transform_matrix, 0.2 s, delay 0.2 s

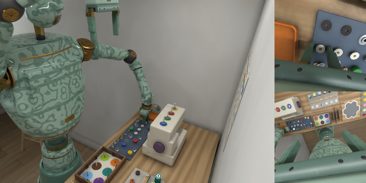R 380 9 713, 6 0 -100, 0 -100 0, 110. L 334 489 20, 1 -1 -100, 1 -100 1, 33. Base. Camera 801 -520 847, -42 78 -46, 87 50 4
right matrix: 0.998 -0.004 0.061 0.380 -0.004 -1.000 0.000 0.009 0.061 0.000 -0.998 0.713; gripper: 0.110
left matrix: 1.000 0.014 0.010 0.334 0.014 -1.000 -0.006 0.489 0.009 0.006 -1.000 0.020; gripper: 0.033
base: 0.000 0.000 0.000

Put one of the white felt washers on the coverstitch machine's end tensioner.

right matrix: 0.998 -0.004 0.059 0.382 -0.004 -1.000 -0.001 0.011 0.059 0.001 -0.998 0.712
left matrix: 1.000 0.014 0.013 0.334 0.014 -1.000 -0.013 0.488 0.012 0.013 -1.000 0.020; gripper: 0.019
